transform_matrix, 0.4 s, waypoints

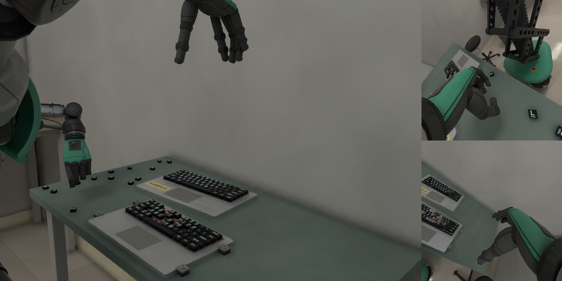R 418 -264 454, 0 0 -100, 100 0 0, 96, tips 15 -12 123, 21 106 124, 4 106 125, -13 107 122, -28 104 102. L 400 282 44, -1 2 -100, 41 91 1, 17, tips 17 -25 106, 17 -70 107, 6 -43 75, -10 -40 66, -22 -39 60. Base. Camera -89 -810 500, 67 69 -26, 72 -69 2
right matrix: -0.002 1.000 -0.001 0.418 1.000 0.002 0.004 -0.264 0.004 -0.001 -1.000 0.454; gripper: 0.096; thumb: 0.015 -0.012 0.123; index: 0.021 0.106 0.124; middle: 0.004 0.106 0.125; ring: -0.013 0.107 0.122; little: -0.028 0.104 0.102
left matrix: -0.913 0.407 -0.005 0.400 0.407 0.913 0.015 0.282 0.011 0.012 -1.000 0.044; gripper: 0.017; thumb: 0.017 -0.025 0.106; index: 0.017 -0.070 0.107; middle: 0.006 -0.043 0.075; ring: -0.010 -0.040 0.066; little: -0.022 -0.039 0.060
base: 0.000 0.000 0.000

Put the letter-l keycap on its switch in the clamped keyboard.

left matrix: -0.670 0.742 -0.009 0.381 0.742 0.670 -0.010 0.363 -0.001 -0.013 -1.000 0.018; ring: -0.010 -0.040 0.067; little: -0.021 -0.039 0.060
